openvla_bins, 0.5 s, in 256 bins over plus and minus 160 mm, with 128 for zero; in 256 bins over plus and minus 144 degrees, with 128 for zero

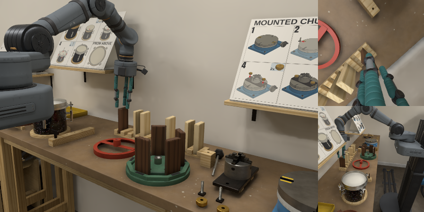R -166 -8 1260, -10 96 27, -80 -24 55, 41. Base. Camera 414, 1 -98 -22

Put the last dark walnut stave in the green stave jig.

127 145 133 128 128 128 37 128 128 128
